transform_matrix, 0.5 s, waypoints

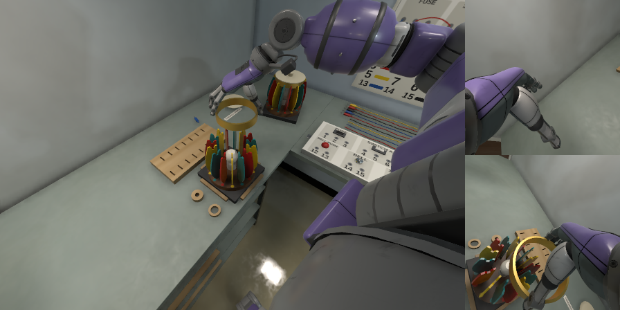R 429 -336 249, 1 -1 -100, 69 73 0, 96, tips 15 -22 118, 22 113 120, 4 113 122, -12 109 121. L 448 271 412, 0 0 -100, -100 0 0, 96, tips 15 12 123, 21 -106 124, 4 -106 125, -13 -107 122. Base. Head -41 49. Camera 113 -51 558, 49 -42 -76, -65 -76 0
right matrix: -0.726 0.688 0.008 0.429 0.688 0.726 -0.010 -0.336 -0.012 -0.002 -1.000 0.249; gripper: 0.096; thumb: 0.015 -0.022 0.118; index: 0.022 0.113 0.120; middle: 0.004 0.113 0.122; ring: -0.012 0.109 0.121
left matrix: -0.001 -1.000 0.000 0.448 -1.000 0.001 -0.001 0.271 0.001 0.000 -1.000 0.412; gripper: 0.096; thumb: 0.015 0.012 0.123; index: 0.021 -0.106 0.124; middle: 0.004 -0.106 0.125; ring: -0.013 -0.107 0.122
base: 0.000 0.000 0.000
head: -0.711 0.863

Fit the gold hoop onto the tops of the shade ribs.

right matrix: -0.859 0.512 0.004 0.402 0.512 0.859 0.003 -0.299 -0.002 0.005 -1.000 0.208; thumb: 0.013 -0.010 0.121; index: 0.021 0.098 0.125; middle: 0.005 0.107 0.123; ring: -0.012 0.105 0.122
left matrix: -0.001 -1.000 0.001 0.448 -1.000 0.001 -0.001 0.271 0.001 -0.001 -1.000 0.412
